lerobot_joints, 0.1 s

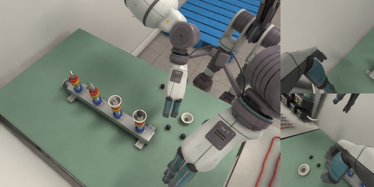R joints 103 34 -111 123 37 -60 78, 562 45 135, 0 -1 -100, 87 50 0, 59, tips 21 18 153, 34 98 155, 9 98 154. L joints 66 43 -34 112 43 -95 39, 730 242 323, 0 0 -100, -100 0 0, 119, tips 21 13 152, 30 -130 154, 6 -130 154. Torso joints 523. Base. Camera 900 271 794, -35 -43 -83, -77 64 -2
{"right_j1.pos": 103.5, "right_j2.pos": 33.8, "right_j3.pos": -111.0, "right_j4.pos": 123.3, "right_j5.pos": 36.5, "right_j6.pos": -60.1, "right_j7.pos": 78.1, "right_grip.pos": 50, "right_thumb_x.pos": 21.2, "right_thumb_y.pos": 17.8, "right_thumb_z.pos": 153.3, "right_index_x.pos": 33.9, "right_index_y.pos": 97.6, "right_index_z.pos": 154.8, "right_middle_x.pos": 9.0, "right_middle_y.pos": 97.7, "right_middle_z.pos": 154.2, "left_j1.pos": 66.1, "left_j2.pos": 43.1, "left_j3.pos": -33.8, "left_j4.pos": 111.7, "left_j5.pos": 42.6, "left_j6.pos": -94.9, "left_j7.pos": 39.2, "left_grip.pos": 100, "left_thumb_x.pos": 21.3, "left_thumb_y.pos": 13.5, "left_thumb_z.pos": 151.9, "left_index_x.pos": 30.0, "left_index_y.pos": -129.6, "left_index_z.pos": 153.6, "left_middle_x.pos": 5.8, "left_middle_y.pos": -130.1, "left_middle_z.pos": 154.5, "t1.pos": 522.6, "forward.pos": 0.0, "left.pos": 0.0, "turn_left.pos": 0.0}

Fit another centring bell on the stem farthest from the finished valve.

{"right_j1.pos": 98.4, "right_j2.pos": 30.6, "right_j3.pos": -112.0, "right_j4.pos": 122.8, "right_j5.pos": 30.5, "right_j6.pos": -62.4, "right_j7.pos": 81.9, "right_grip.pos": 50, "right_thumb_x.pos": 21.4, "right_thumb_y.pos": 17.5, "right_thumb_z.pos": 153.2, "right_index_x.pos": 33.8, "right_index_y.pos": 97.8, "right_index_z.pos": 154.8, "right_middle_x.pos": 9.0, "right_middle_y.pos": 97.8, "right_middle_z.pos": 154.1, "left_j1.pos": 65.9, "left_j2.pos": 43.1, "left_j3.pos": -33.9, "left_j4.pos": 111.6, "left_j5.pos": 42.5, "left_j6.pos": -94.8, "left_j7.pos": 39.2, "left_grip.pos": 100, "left_thumb_x.pos": 21.3, "left_thumb_y.pos": 13.5, "left_thumb_z.pos": 151.9, "left_index_x.pos": 30.0, "left_index_y.pos": -129.5, "left_index_z.pos": 153.6, "left_middle_x.pos": 5.8, "left_middle_y.pos": -130.1, "left_middle_z.pos": 154.5, "t1.pos": 523.6, "forward.pos": -0.1, "left.pos": -0.1, "turn_left.pos": 0.0}
